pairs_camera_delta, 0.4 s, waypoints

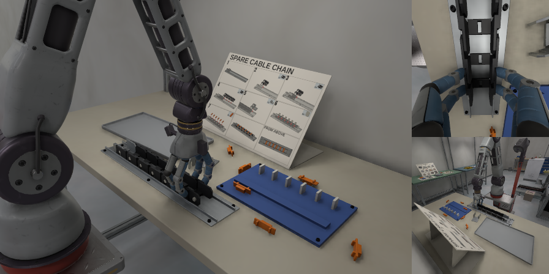R -42 119 853, -3 91 42, 71 -28 65, 50, tips 18 -33 146, 18 33 146, -18 33 146, -18 -33 146. Base. Camera 1341, 3 -91 -42

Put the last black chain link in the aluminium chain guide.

position x=+0 y=+0 z=+0 rotation rx=+0.0 ry=+0.0 rz=-0.1 grip=+16 thumb thumb_x=+0 thumb_y=-9 thumb_z=+0 index index_x=+0 index_y=+9 index_z=+0 middle middle_x=+0 middle_y=+9 middle_z=+0 ring ring_x=+0 ring_y=-9 ring_z=+0 | base forward=+0 left=+0 turn_left=+0.0
